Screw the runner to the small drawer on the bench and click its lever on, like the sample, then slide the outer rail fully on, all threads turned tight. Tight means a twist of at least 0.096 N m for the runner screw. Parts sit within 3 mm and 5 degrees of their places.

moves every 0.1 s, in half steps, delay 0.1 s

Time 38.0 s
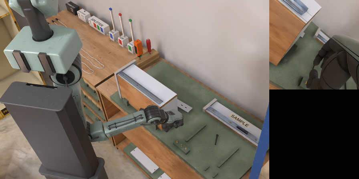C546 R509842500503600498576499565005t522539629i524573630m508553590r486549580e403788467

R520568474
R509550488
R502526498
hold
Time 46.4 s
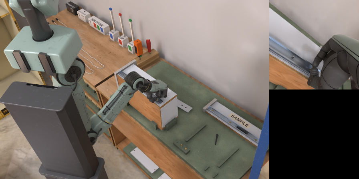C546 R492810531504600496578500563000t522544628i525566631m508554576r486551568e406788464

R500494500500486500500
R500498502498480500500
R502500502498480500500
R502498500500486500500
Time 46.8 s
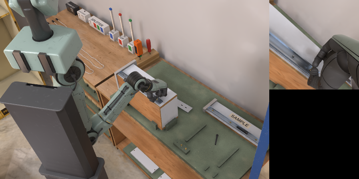C546 R492810531504600495568500573000t522544628i525566631m508554576r486551568e407788465

R500498500500492500500
hold
hold
R500502500
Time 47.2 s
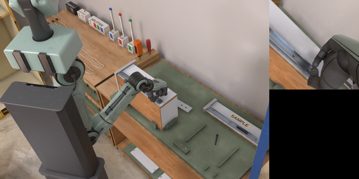C546 R492809531505600495567500575000t522544628i525566631m508554576r486551568e407788465

R500504500
R500506500
hold
R498504500500504500500
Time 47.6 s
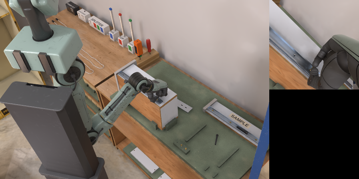C546 R492810531505600495567500574000t522544628i525566631m508554576r486551568e407788465

R498502500500508500500
R500502500500510500500
R500502500500510500500
R500504500500508500500
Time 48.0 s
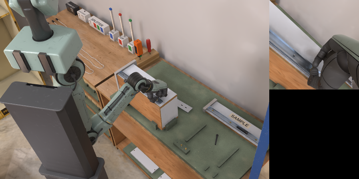C546 R492811531504600495572501570000t522544628i525566631m508554576r486551568e406788464

R500502500500508500500
R500502500500510500500m500500499r500501500
R500502500500510500500
R500502500500508500500
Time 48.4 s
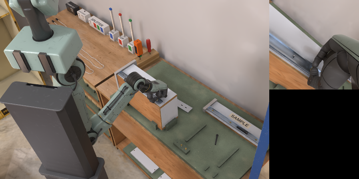C546 R492812531504600495577501564000t522545628i525566631m508554576r486552568e406788464

R500502500500508500500
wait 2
Rt501505498i501495498
Rt500502499i500498499
Rt500499500i500501500
hold
Rt500498500i500502500
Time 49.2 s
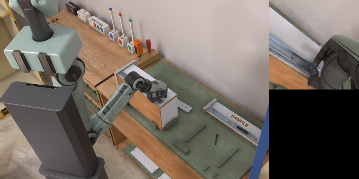C546 R492812531503600495579501562000t522544628i525566630m508554575r486552568e406788463

hold
Rt500497500i499504500m500500501r500500501
R500500500t500496500i499505500m500499506r500498505
Rt500497500m500499507r500497508
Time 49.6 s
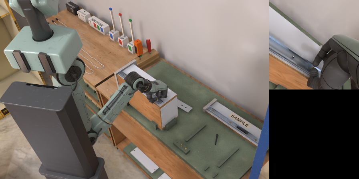C546 R492812531503600495579501562003t522541628i524571631m508554578r486551570e406788463

Rm500500507r500497508
R500496500i500501500m500500507r500499506
R503480495m500499506
R510468484r500500502
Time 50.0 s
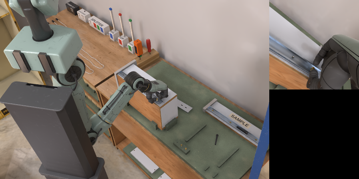C546 R492810530504600495579500562005t522539628i524573631m508553587r486548578e406788464

R528490459m500500502
R543522436500498500500
R548544425
R547550426
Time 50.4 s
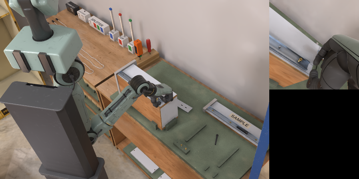C546 R500813518503600495578500562005t522539628i524573631m508552589r486548579e405788465

R544556432500498500500
R541566437
R537574443
R534578448
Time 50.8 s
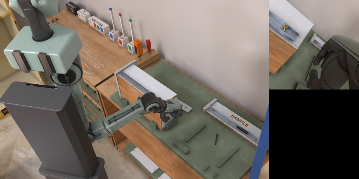C546 R509827504503600496577501563005t522539628i524573631m508552589r486548579e404788467

R533580452500498498500
R533580454
R531580454
R528576457
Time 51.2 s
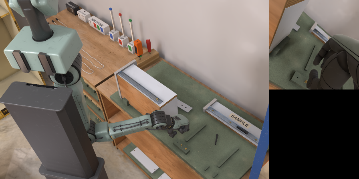C546 R517847492503600496577500564005t522539628i524573631m508552589r486548579e408788468

R519562471
R507546487
R501524496
hold
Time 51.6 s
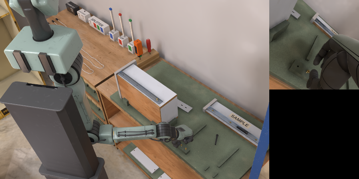C546 R518855489503600496577500564005t522539628i524573631m508552589r486548579e411788468

R500500500500498500500
hold
hold
R500516500
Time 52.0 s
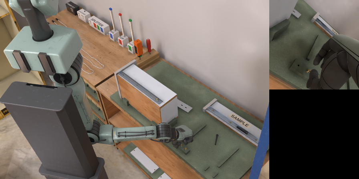C546 R518855489503600496576500565005t522539628i524573631m508552589r486548579e411788468

R500530500498502500500
R500528500
R500518500
R500510500
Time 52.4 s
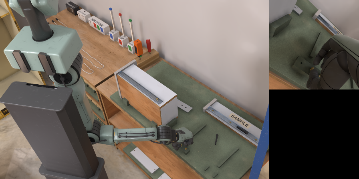C546 R518861489503600495577500564005t522539628i524573631m508552589r486548579e412788468

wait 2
Rt501501500i500498500
Rt501505500i501495500
hold
Ri501495500
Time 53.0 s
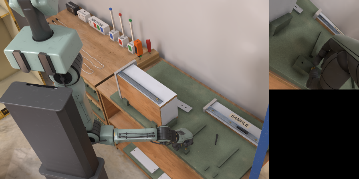C546 R518861489503600495577500564000t523543628i525569631m508553589r486548579e412788468

Rt499503500i500495500
Ri500495500
Rt500500499i500499499
Rt501502498i500498498m500500498r500500498
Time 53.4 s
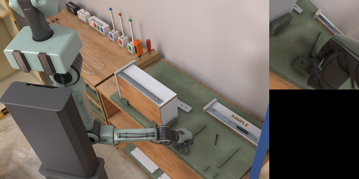C546 R518861489503600495577500564000t522544629i525566631m508553589r486548579e412788468

Rm500500496r500500497
Rt501504499i501497499r500500496
Rm500500496r500500497
Rt501504499i501496498m500500496r500501497
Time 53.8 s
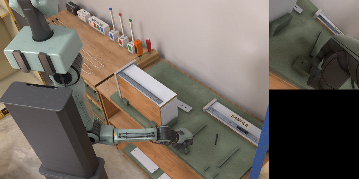C546 R518861489503600495577500564000t522544628i525566631m508553585r486548576e412788468

Rt501504498i501495497m500500496r500501497
Rt501505498i501494497m500500496r500501497
hold
R500500502t501506498i501493497m500501497r500501497
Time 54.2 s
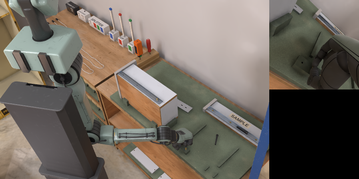C546 R518861489503600495577500564000t523544628i525566631m508553580r486550572e412788468

R500494502
R502488500
R504482501t501507497m500500498r500501498
R502478500
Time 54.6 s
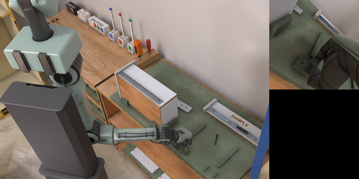C546 R518859489503600495577500564000t523544629i525565631m508554578r486550569e411788468

R500474500
R500474500
R500482500
hold
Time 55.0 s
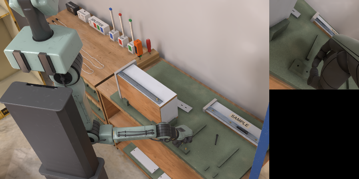C546 R518854489504600495577500564000t523545629i526565631m508554576r486551568e411788468

hold
hold
R492478510500498500500
R483454523
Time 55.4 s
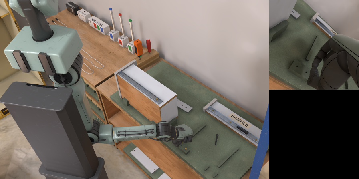C546 R518852490503600496576500564000t523545629i526565631m508554576r486551568e410788468

R474432533500498500500
R469420540
R466412544500496500500
R466412544
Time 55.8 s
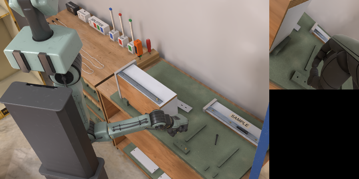C546 R512835498504600495575500566000t523545629i526565631m508554576r486551568e405788468

R468412542502498502500t501508496
R468412544502498502500
R464416549502496502500
R459422554500496502500
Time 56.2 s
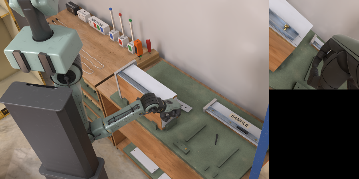C546 R503814510504600496574500567000t523545629i526565631m508554576r486551568e404788466

R453436563500496500500
R447450572502496500500
R442468575502496502500
R440484577
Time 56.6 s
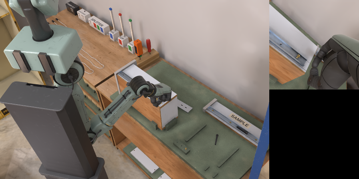C546 R493805523504600495572500569000t523545629i525565631m508554576r486551568e406788465

R439494579502496502500
R439498579502496500500
R439500581
R439502583502496500500
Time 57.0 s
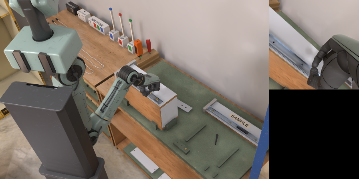C546 R480804541504600495571500570000t523545629i526565631m508554576r486551568e408788463

R439502583
R437502582502496502500
R436500584
R436500584
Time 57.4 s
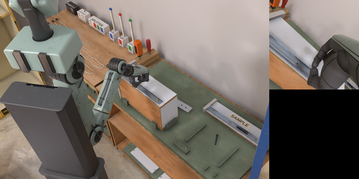C546 R464804562504600496569500572000t523545629i525565631m508554576r486551568e413788469

R437500582500496500500
R437500582
R439500583502496502500
R439500579
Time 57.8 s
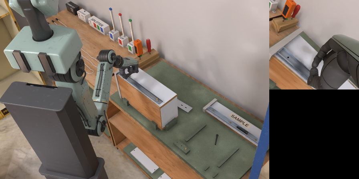C546 R452804578504600496568500573000t523545629i525565631m508554576r486551568e415788481

R454510557
R474522533502498500500
R489524514
R498518502
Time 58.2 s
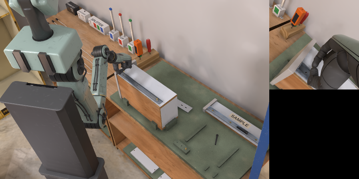C546 R445808587504600496567500574000t523545629i526565631m508554576r486551568e415787487

R502510498
hold
hold
hold
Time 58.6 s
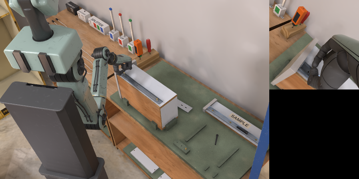C546 R445809587504600496567500574000t523545629i526565631m508554576r486551568e415787486

R500490498
R506480493497500503500
R519484478496500509500
R533492464493500515500
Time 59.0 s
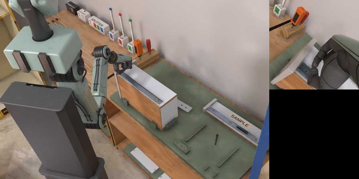C546 R447806585501600495567503574000t523545629i525565631m508554576r486551568e416787486

R541498454491500521500
R543498452491500521500
R543500452489500520500
R541500454489500520500
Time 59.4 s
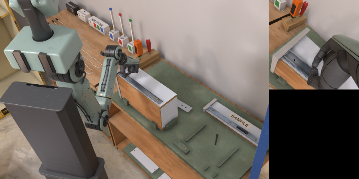C546 R455806574485598489565518574000t523545629i525565631m508554576r486551568e419787486

R541500454489502520500
R541502456489502520500
R538504459490500518500
R532508466493500515500
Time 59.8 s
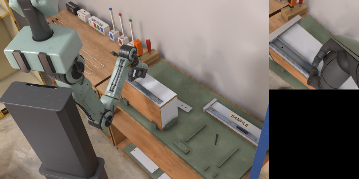C546 R463806564470594482562533572000t523545629i525565631m508554576r486551568e424786487

R519514480
R506516493498500502500
R498510500
hold
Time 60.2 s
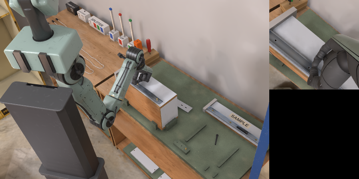C546 R465809561467592480560537571000t523545629i525565631m508554576r486551568e425786486

hold
hold
R498502502
R495504505
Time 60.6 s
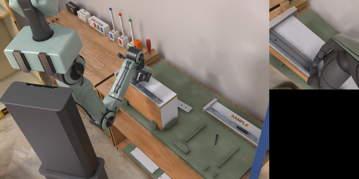C546 R465809561467592480560537571000t523545629i525565631m508554576r486551568e425786486

R495504505
R497504503
R500504502
R500504500t502508496i500495498
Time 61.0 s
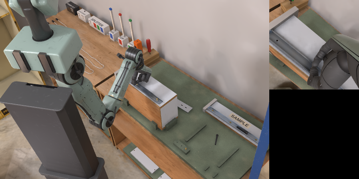C546 R465810562467592480561537571000t523545629i525565631m508554576r486551568e425786486

hold
hold
hold
R500500502
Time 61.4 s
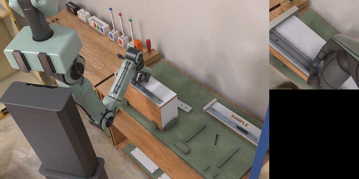C546 R464811562467592480561536571000t523545629i525565631m508554576r486551568e425786486

R498502502
hold
hold
R500502500
hold
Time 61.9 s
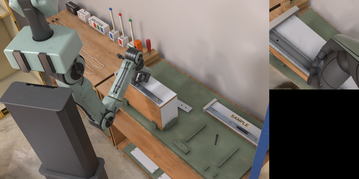C546 R464811562467592480561536571000t523545629i525565631m508554576r486551568e424786486

hold
R500502500
hold
R500502500
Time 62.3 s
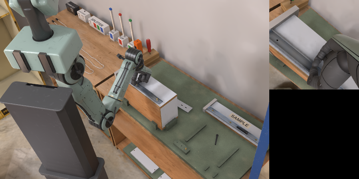C546 R464811562467592480561536571000t523545629i525565631m508554576r486551568e424786486

hold
hold
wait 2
R502502498
R502502498500500498500
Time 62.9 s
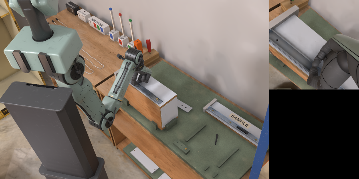C546 R464811562467592480561536571000t523545629i525565631m508554576r486551568e424786485

hold
R500502500503502497500
R500502500503502497500
R500502498503502497500
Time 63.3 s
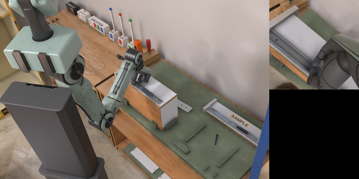C546 R465811562469593482562534571000t524545629i525564631m508554576r486551568e423787484

R500502500503502497500
R500502500503502495500
R498502500503502495500
R498502500503504497500
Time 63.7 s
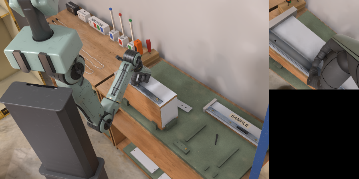C546 R465812562472595485564530571000t523545629i525565631m508554576r486551568e422787482

R498502500503504497500
R498502500503502497500
R498502500501502496500
R498502500501504494500
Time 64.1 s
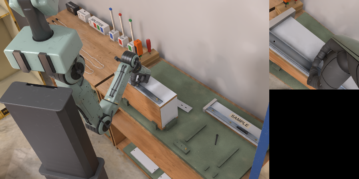C546 R465812562474596487566527570000t523545629i525565631m508554576r486551568e420787481

R498502500503504495500
R498504500503504497500
R500504500503504497500
R500504500501504496500
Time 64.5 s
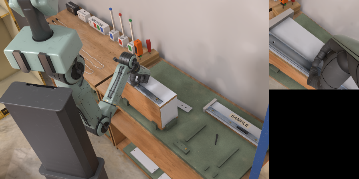C546 R465812562477597490569523568000t523545629i525565631m508554576r486551568e419788478

R500504500501504496500
R500504500501504496500
R500504500501504496500t500508495
R500504500503504497500
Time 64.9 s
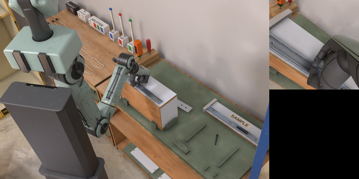C546 R465812562480598492572520567000t523545629i525565631m508554576r486551568e418788477

R498504498502506498500
R498504498500506498500
R500504500501504496500
R500504500501504496500
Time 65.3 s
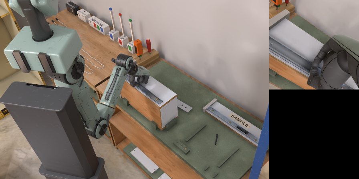C546 R465812562482598495575517564000t522544629i525565631m508554576r486551568e417788475

hold
hold
R500504500498502502500
R500504500497504503500
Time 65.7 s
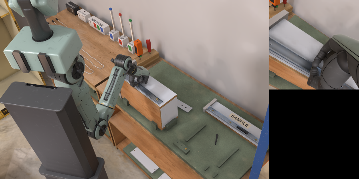C546 R465812562482598495576517563000t522544629i525565631m508554576r486551568e416788475

R500504500495504505500
R500504500495504505500
R500504500495504505500
R500504500495504503500
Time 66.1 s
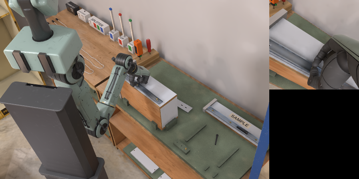C546 R465812562479598493577521560000t522544629i525565631m508554576r486551568e418788478

R500504498495504503500
R498504498497504503500
R498504500497506503500
R498504500498510502500
